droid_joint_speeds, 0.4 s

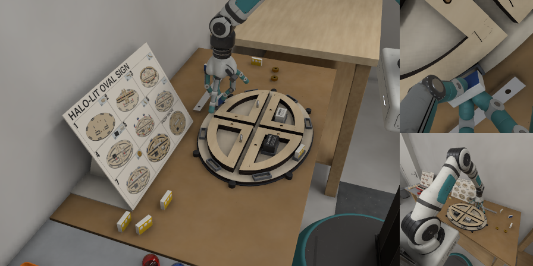R joints 5 46 93 1 40 13, 629 -35 60, 1 0 -100, 94 -33 1, 11, tips 0 -11 147, 112 -36 130, 9 12 147, -8 12 147, -112 -36 129. Torso joints 763. Base. Camera 380 1117 786, 22 -77 -60, -96 -27 -1

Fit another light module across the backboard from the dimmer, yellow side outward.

[-0.01, 0.04, -0.02, -0.03, -0.01, 0.06, 1.00, 0.000, 0.000, 0.000, 0.000, 0.000, 0.000, 0.000, 0.000, 0.000, 0.000, 0.000, 0.000, 0.000, 0.000, 0.000, 0.000, 0.000, 0.000, 0.000]
